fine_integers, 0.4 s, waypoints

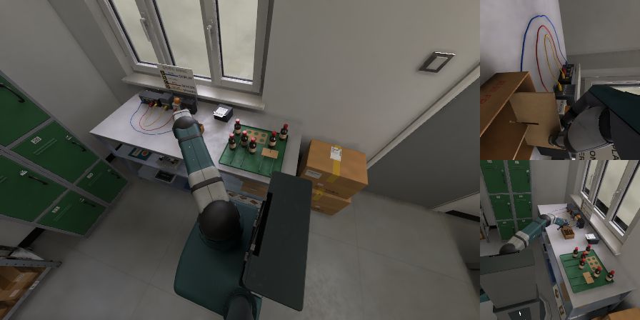R 606 -619 851, -1 -67 -74, 98 -16 13, 0, tips 15 46 124, 16 60 125, 7 45 64. Base. Head -72 54. Camera -37 104 1606, 18 -55 -81, -95 -32 0
60556,-61881,85096,19493,15787,-6221,0,1453,4611,12374,1559,6049,12470,690,4453,6350,0,0,0,-12485,9494

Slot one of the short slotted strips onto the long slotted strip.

60556,-61881,84096,19504,15768,-6248,0,1579,5023,12210,1673,5587,12348,679,4467,6362,-26,0,-4,-12485,9494
